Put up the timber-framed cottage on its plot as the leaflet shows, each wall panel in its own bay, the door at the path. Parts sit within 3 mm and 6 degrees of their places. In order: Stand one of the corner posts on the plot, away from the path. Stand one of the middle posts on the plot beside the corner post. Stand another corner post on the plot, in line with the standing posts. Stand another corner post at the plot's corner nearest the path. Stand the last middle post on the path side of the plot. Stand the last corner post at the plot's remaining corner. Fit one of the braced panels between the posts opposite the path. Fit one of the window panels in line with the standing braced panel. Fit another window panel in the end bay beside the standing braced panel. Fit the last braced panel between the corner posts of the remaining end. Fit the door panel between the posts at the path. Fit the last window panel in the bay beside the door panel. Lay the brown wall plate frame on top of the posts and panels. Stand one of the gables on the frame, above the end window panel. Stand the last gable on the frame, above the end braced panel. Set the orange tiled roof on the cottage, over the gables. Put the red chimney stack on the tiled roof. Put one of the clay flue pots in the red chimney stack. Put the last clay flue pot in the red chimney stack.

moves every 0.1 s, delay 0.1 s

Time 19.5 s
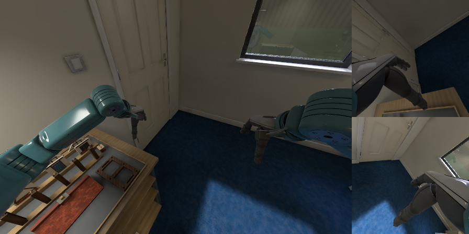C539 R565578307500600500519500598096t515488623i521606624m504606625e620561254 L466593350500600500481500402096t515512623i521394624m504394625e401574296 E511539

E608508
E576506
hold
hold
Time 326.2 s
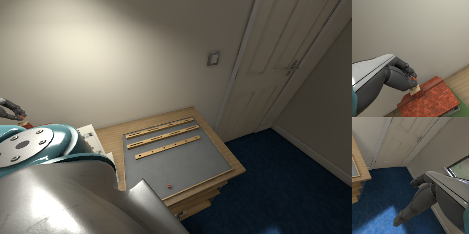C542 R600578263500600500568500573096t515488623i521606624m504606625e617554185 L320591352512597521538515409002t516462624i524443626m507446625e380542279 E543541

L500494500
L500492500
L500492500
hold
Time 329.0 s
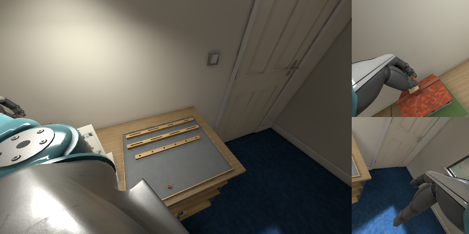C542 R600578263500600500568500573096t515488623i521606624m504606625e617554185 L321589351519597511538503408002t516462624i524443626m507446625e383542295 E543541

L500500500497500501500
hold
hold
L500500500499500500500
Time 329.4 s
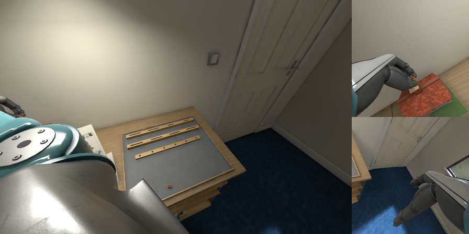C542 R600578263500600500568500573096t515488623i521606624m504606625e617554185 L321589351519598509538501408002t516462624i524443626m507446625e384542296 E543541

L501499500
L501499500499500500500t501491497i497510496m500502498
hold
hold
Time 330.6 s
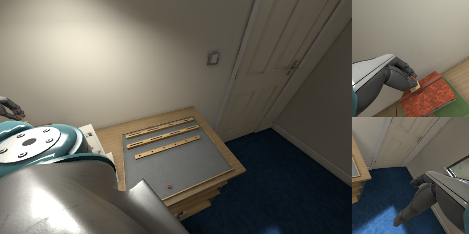C542 R600577263500600500568500573096t515488623i521606624m504606625e617554185 L320590351511599508541503409003t515462624i524443626m506447625e380538284 E543541

L499502499501499503500
L499502500501499503500
L499502500500499504500
L499501499500499504500
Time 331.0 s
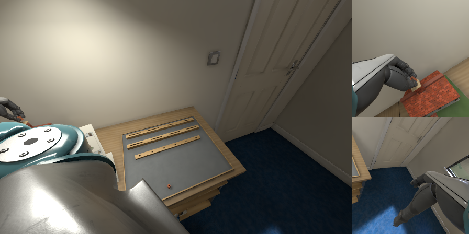C542 R600577263500600500568500573096t515488623i521606624m504606625e617554185 L319591351505599509542505409003t515462624i524443626m506447625e380537279 E543541

L499501499500499504500
L499502500500498504500
L499502500500499503500
L499501500500499503500
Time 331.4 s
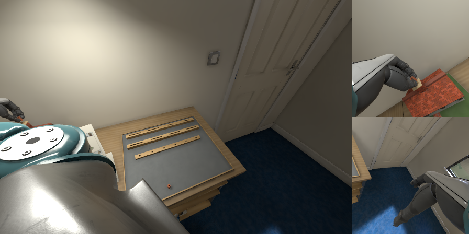C542 R600577263500600500568500573096t515488623i521606624m504606625e617554185 L319592350499600508543508410003t515462624i524443626m506447625e380535276 E543541

L499501500
hold
hold
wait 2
L500502500499500499500
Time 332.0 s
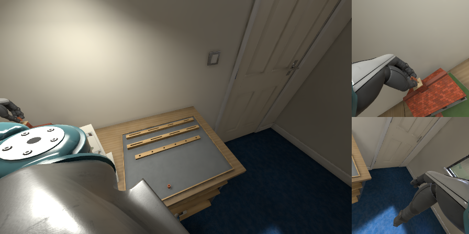C542 R600577263500600500568500573096t515488623i521606624m504606625e617554185 L318592350497600508544509411003t515462624i524443626m506447625e380534275 E543541

L500504501498500498500
L500506501
L500508500
L500508500
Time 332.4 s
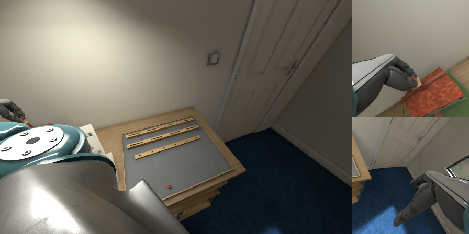C542 R600577263500600500568500573096t515488623i521606624m504606625e617554185 L319594350499600506544506410003t515462624i524443626m506447625e380535277 E543541

L500506500
L500504500
hold
hold
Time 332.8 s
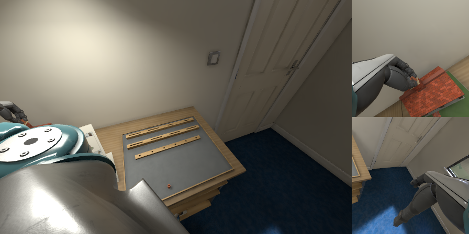C542 R600577263500600500568500573096t515488623i521606624m504606625e617554185 L318596350499600507544506410003t515462624i524443626m506447625e379537277 E543541

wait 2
Lt500495499i499505499m500500499
Lt500499500i500501500m500501500
Lt500501500i500499500m500499500
Lt500502499i500498499m500498500
Lt500502499i499498499m500497500
Lt500503500i499497500m500496501
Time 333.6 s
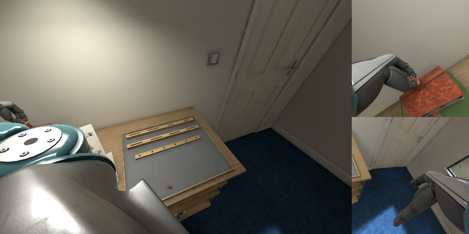C542 R600577263500600500568500573096t515488623i521606624m504606625e617554185 L318596350499600507544506410006t515464624i524440626m506446624e379537277 E543541

Lt500508500i500492500m500488501
Li500493500m500486500
Li500496500m500491500
Li500499500m500498500
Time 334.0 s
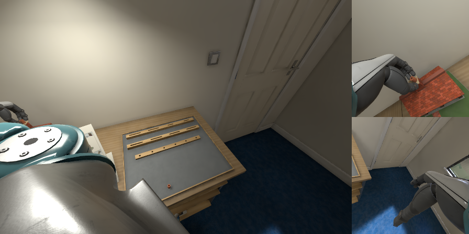C542 R600577263500600500568500573096t515488623i521606624m504606625e617554185 L318596350499600506544506410022t515471624i524434626m506434625e379537277 E543541

hold
hold
L500497500
L500492500
L500486500
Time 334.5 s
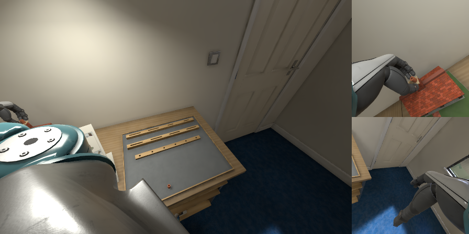C542 R600577263500600500568500573096t515488623i521606624m504606625e617554185 L319596350499600507544506410024t515472624i524433626m506434625e380537277 E543541

L500480500
L504479500500503500500
L510483501500509499500
L517489502500515499500
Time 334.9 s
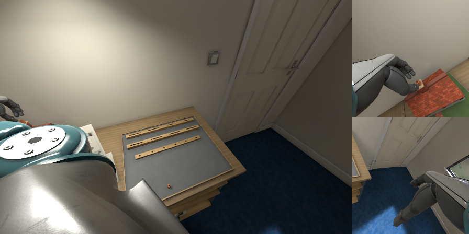C542 R600577263500600500568500573096t515488623i521606624m504606625e617554185 L319589350499600506542506410024t515472624i524433626m506434625e380533277 E543541

L521495504500518499500
L523498504500519499500
L524500503500519498500
L525501503500519498500e499504501
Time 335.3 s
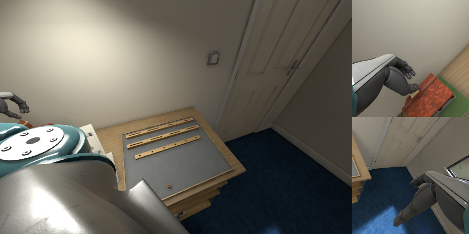C542 R600577263500600500568500573096t515488623i521606624m504606625e617554185 L327586352501600506519506402024t515472624i524433626m506434625e379534275 E543541

L525501503500519499500e499501502
L526502503500519499500
L527503504500519499500
L528504504499519498500
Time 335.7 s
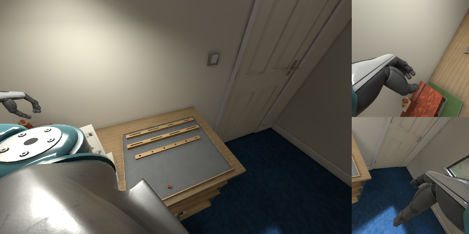C542 R600578263500600500568500573096t515488623i521606624m504606625e617554185 L338586353504600505491506401024t515472624i524433626m506434625e379535275 E543541

L528504503499519498500
L530504503499519499500
L531505503499519499500
L531505503499519499500
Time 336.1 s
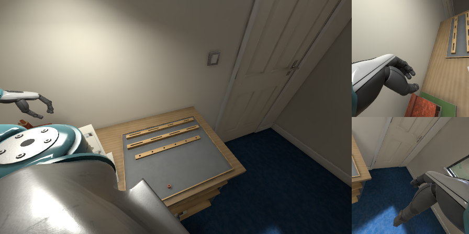C542 R600578263500600500568500573096t515488623i521606624m504606625e617554185 L351588354507600503464505407024t515472624i524433626m506434625e379538276 E543541

L532506503500519499500
L534506502500519499500
L535507502499519499500
L537508502499520499500e501500508
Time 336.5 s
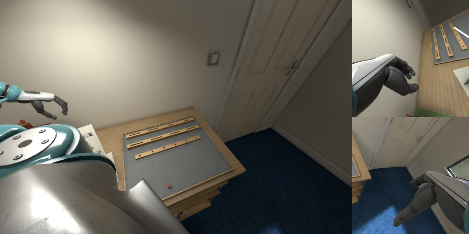C542 R600578263500600500568500573096t515488623i521606624m504606625e617554185 L365590355508600500439505421024t515472624i524433626m506434625e379540278 E543541

L538508501499520499500
L539509500499519499500
L541509499499519499500
L543510498499519500500
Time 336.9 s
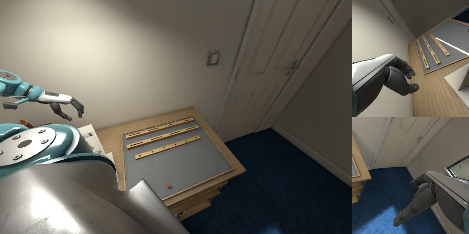C542 R600578263500600500568500573096t515488623i521606624m504606625e617554185 L381594356509600496419505442024t515472624i524433626m506434625e380540281 E543541

L544511497500519500500
L546511496500519499500
L548512495500519499500
L549514493500519499500
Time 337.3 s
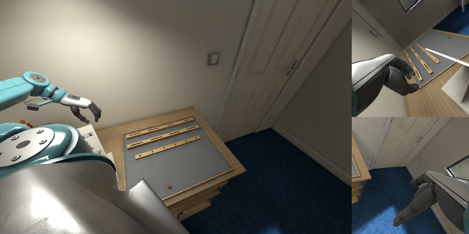C542 R600578263500600500568500573096t515488623i521606624m504606625e617554185 L400599354507600494406505467024t515472624i524433626m506434625e380542284 E543541

L551514491500519499500
L551514488500518500500
L551515485500518500500
L550516483500517499500
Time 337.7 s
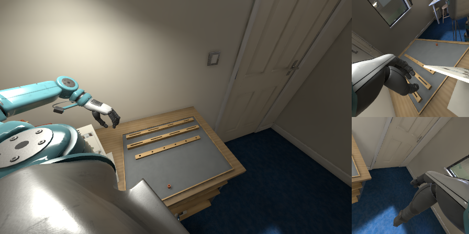C542 R600578263500600500568500573096t515488623i521606624m504606625e617554185 L422605350505600492400505494024t515472624i524433626m506434625e382543289 E543541

L549517481501517499500
L548517479501517499500
L547516476501517499500
L545517474501516499500
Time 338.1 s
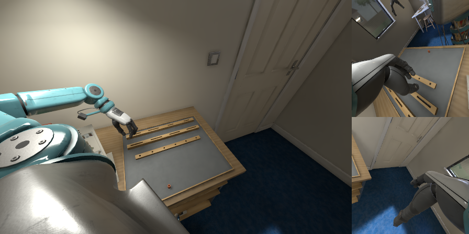C542 R600578263500600500568500573096t515488623i521606624m504606625e617554185 L443612342503600492402505520024t515472624i524433626m506434625e384543297 E543541

L544517472501516498500
L542518470501517498500
L541518468501517499500
L539519466501516499500
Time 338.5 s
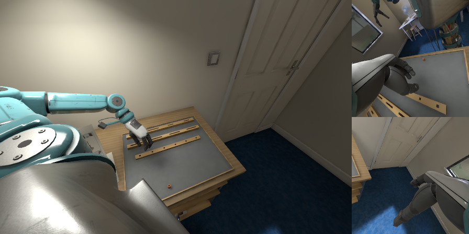C542 R600578263500600500568500573096t515488623i521606624m504606625e617554185 L462619330503600492410506544024t515472624i524433626m506434625e390543308 E543541

L537519464501516498500
L535520463501517497500
L533521462501517498500
L530524462501517498500
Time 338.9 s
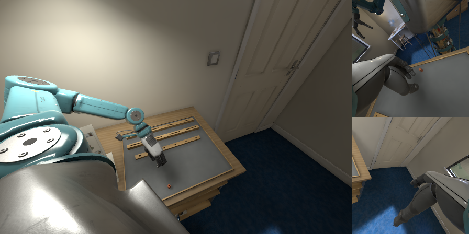C542 R600578263500600500568500573096t515488623i521606624m504606625e617554185 L478628315503600493424506565024t515472624i524433626m506434625e401545322 E543541

L527527465501515498500e545513531
L520526473501511498500e538514522
L510523486500506499500e523514511
L503517494
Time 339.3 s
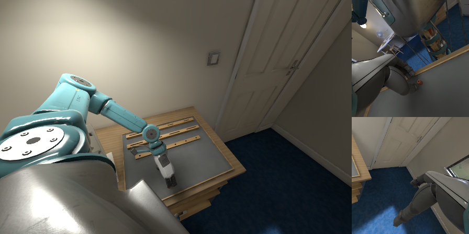C542 R600578263500600500568500573096t515488623i521606624m504606625e617554185 L489639301504600494440507580024t515472624i524433626m506434625e419551335 E543541

hold
hold
hold
hold
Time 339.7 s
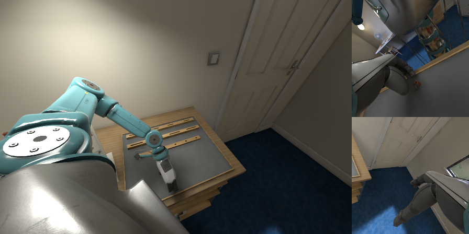C542 R600578263500600500568500573096t515488623i521606624m504606625e617554185 L490643299504600494441507581024t515472624i524433626m506434625e422554336 E543541

hold
L501506501
L502512502501501499500
L501514502
L500512501
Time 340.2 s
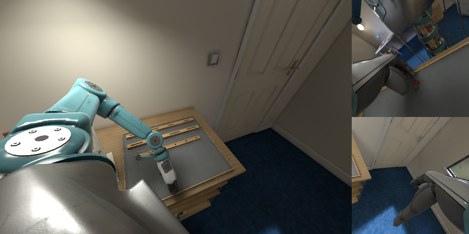C542 R600578263500600500568500573096t515488623i521606624m504606625e617554185 L491646300505600494442507581024t515472624i524433626m506434625e423555337 E543541

L500507500
L500503500
hold
hold
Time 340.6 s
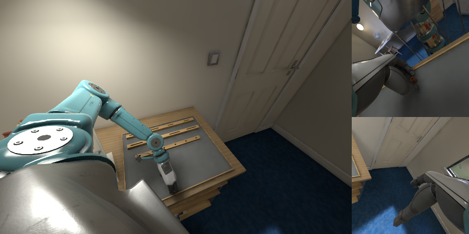C542 R600578263500600500568500573096t515488623i521606624m504606625e617554185 L491649300505600494442507581024t515472624i524433626m506434625e425557337 E543541

Lt500498500i500504499m500502500
Lt500495500i500506499m500504500
Li500505500m500504500
Lt500496500i500504500m500505500
Lt500497500i500504500m500505500
Lt500497500i500505500m500505500
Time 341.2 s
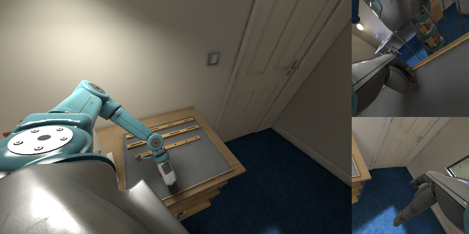C542 R600578263500600500568500573096t515488623i521606624m504606625e617554185 L491649300505600494442507581014t515468624i524439625m506438625e425557337 E543541

Lt500497500i500504500m500505500
Lt500496500i500504500m500505500
Lt500501500i500500499m500505500
Lm500505500
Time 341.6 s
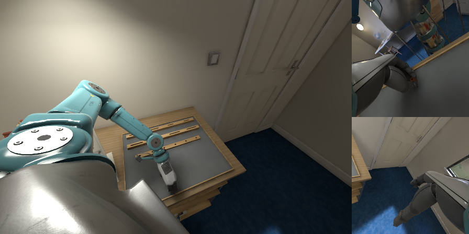C542 R600578263500600500568500573096t515488623i521606624m504606625e617554185 L491649300505600494442507581007t515465624i524443626m506444625e425557337 E543541

Lt501496499i499502499m500501499
Lt501490497i499504499m500501498
L500499500t501491498i499504500m500499499
L500493500t500494499
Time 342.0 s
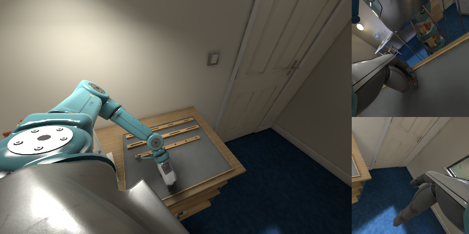C542 R600578263500600500568500573096t515488623i521606624m504606625e617554185 L491649300505600494442507581006t515465624i524443625m506446625e425557337 E543541

L500484500500499500500t500495499m500502499
L497474503500497501500t500494498i499506498
L492466507500494501500t501493498
L485462513500489501500
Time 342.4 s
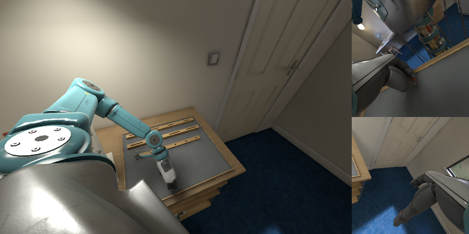C542 R600578263500600500568500573096t515488623i521606624m504606625e617554185 L490643301504600495440507580005t515464624i524443626m507445625e421553336 E543541

L479462519500484501500t501491497m499503499
L475465522501482501500t501490497i499506498m499504499
L474469523501481502500
L472472524500481502500e462491458
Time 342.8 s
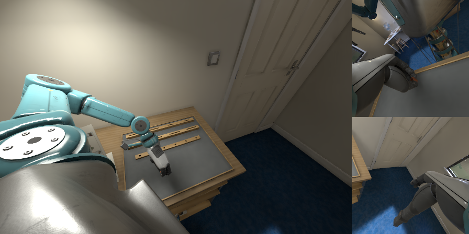C542 R600578263500600500568500573096t515488623i521606624m504606625e617554185 L482627308504600497425505566004t515463624i524444625m506446625e402546323 E543541

L470473525500481502500e467494455
L469474526500481501500e472496455
L467476526500481502500e479498459
L466477527500481502500t502491497i498507497
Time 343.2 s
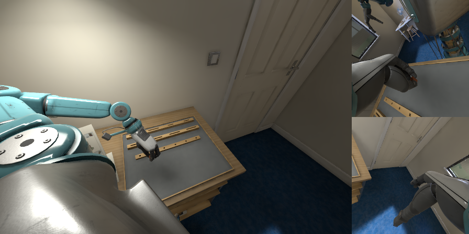C542 R600578263500600500568500573096t515488623i521606624m504606625e617554185 L470615319503600498409503542003t515463624i524444626m506447625e388542305 E543541

L464477527500481502500
L462477527500481502500
L460478527500481502500
L458478527500482501500
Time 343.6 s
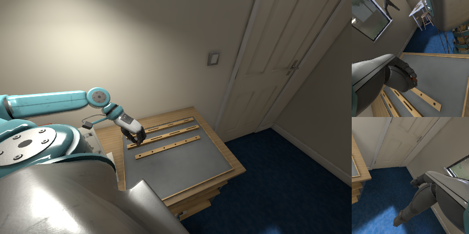C542 R600578263500600500568500573096t515488623i521606624m504606625e617554185 L454605330501600498401501515002t515463624i524444625m506447625e382541289 E543541

L457479526500482501500
L456480525499482501500e497499483
L455480524499481502500e498499487
L454481522500482502500
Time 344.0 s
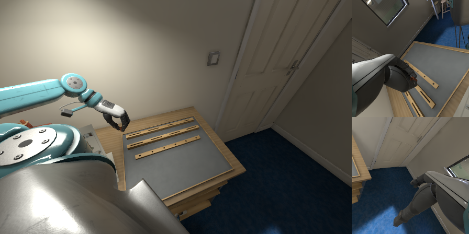C542 R600578263500600500568500573096t515488623i521606624m504606625e617554185 L436595341500600498401500488002t515463624i524444625m506447625e380540280 E543541

L452482521500482501500
L451483519500481500500
L451484518500481500500
L452485515500481501500
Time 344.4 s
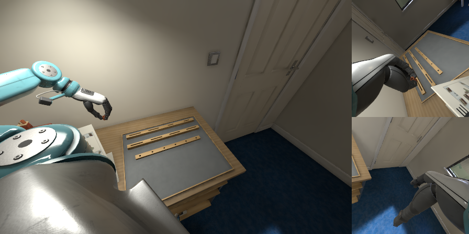C542 R600578263500600500568500573096t515488623i521606624m504606625e617554185 L415588350500600497408499461002t515463624i524444625m506447625e379538276 E543541

L452486513500481501500
L453487511500481501500
L454488509501481500500i498508497m500501499
L455490508501481500500
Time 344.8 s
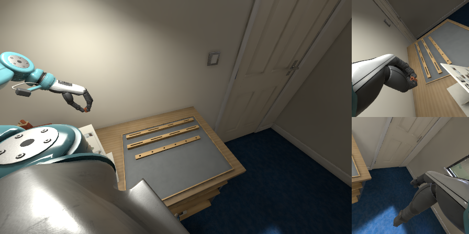C542 R600578263500600500568500573096t515488623i521606624m504606625e617554185 L395581356501600497422499437002t515463624i524444625m506447625e379536275 E543541

L457491506501481500500
L459492504501481501500
L460493502501481501500
L461494500501481500500
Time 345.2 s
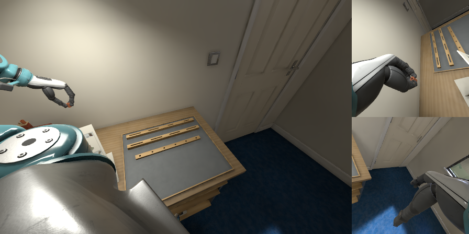C542 R600578263500600500568500573096t515488623i521606624m504606625e617554185 L376577359502600499443500418003t515463624i524444625m506447624e379535274 E543541

L462495500501481500500
L464496499501481501500
L466497498501481501500
L467498497501481500500t501492498i498509497
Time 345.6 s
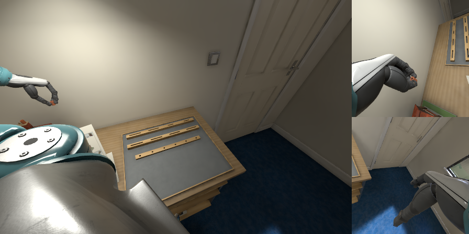C542 R600578263500600500568500573096t515488623i521606624m504606625e617554185 L360575359502600501468501405003t515463624i524444625m506447624e380533273 E543541

L467499496501481500500
L468500496501481501500
L470500495501481501500
L471501494501481501500
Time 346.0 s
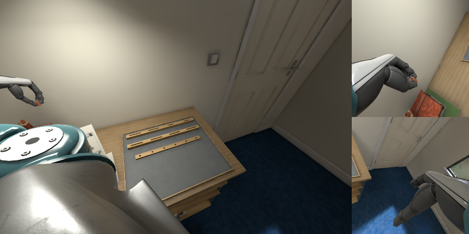C542 R600578263500600500568500573096t515488623i521606624m504606625e617554185 L346575357502600502496502400003t514463624i524444625m506447624e380532273 E543541

L471502494501481501500e501493499
L472503494501481501500e501493500
L473504493501481501500e501495499
L474506493501481501500t502491497m501501500e501496500
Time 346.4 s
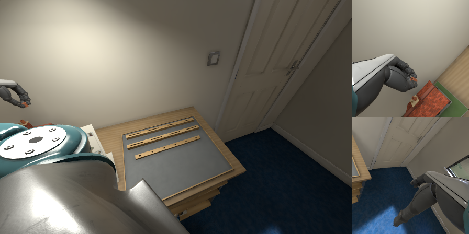C542 R600578263500600500568500573096t515488623i521606624m504606625e617554185 L333575355501600504524504403003t514463624i524445625m506447624e380530273 E543541

L474508493501481501500e502496501
L475511493501482502500
L476515493501482502500
L480522494501484501500
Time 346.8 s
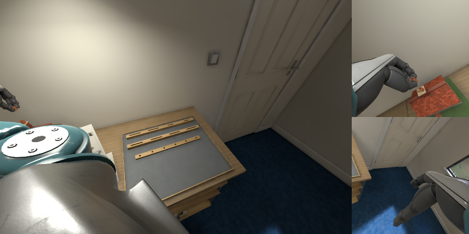C542 R600578263500600500568500573096t515488623i521606624m504606625e617554185 L322579352498600505550506414003t514463624i524444625m507446625e380528273 E543541

L484527495501487501500
L491527497500493501500
L497521499
L500512500
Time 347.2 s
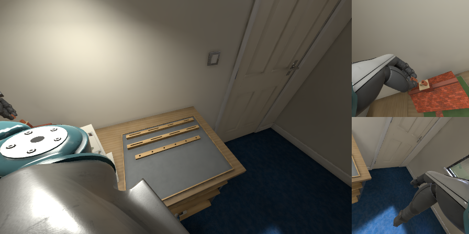C542 R600578263500600500568500573096t515488623i521606624m504606625e617554185 L315589350496600506565507424003t514463624i524444625m507446625e380531275 E543541

L500504500500500500500
hold
hold
hold
L500502499
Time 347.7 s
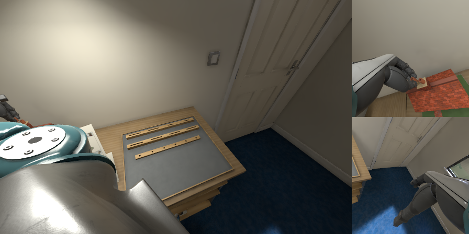C542 R600578263500600500568500573096t515488623i521606624m504606625e617554185 L315592350496600506565507425003t514463624i524444625m507446625e380533276 E543541

L500505498
L500507498
L500508499
L500507500t503491497i498508497m500501500
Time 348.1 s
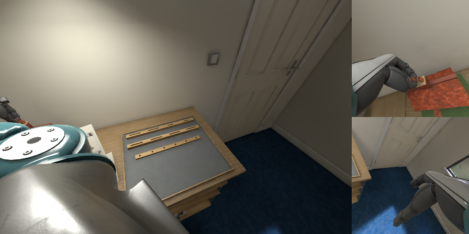C542 R600578263500600500568500573096t515488623i521606624m504606625e617554185 L315594349496600506565507424003t514463624i524444625m507446625e380534275 E543541

L500507500
hold
hold
hold
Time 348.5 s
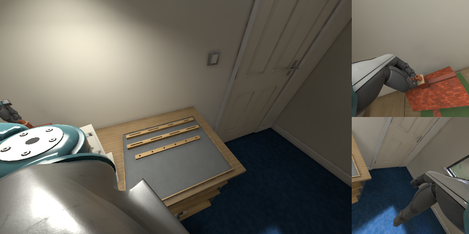C542 R600578263500600500568500573096t515488623i521606624m504606625e617554185 L315596349496600506565507425004t515464624i524444626m507446625e379535276 E543541

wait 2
Lt501496499i499504499
Lt500501500i500501500m500501500
Li500499500m500499500
Lt500502500i500499500m500498500
Lt500502500i500498500m500497500
Lt500503500i500497500m500496500
Lt500508500i500491499m500487500
Lt500506500i499491499m500487500
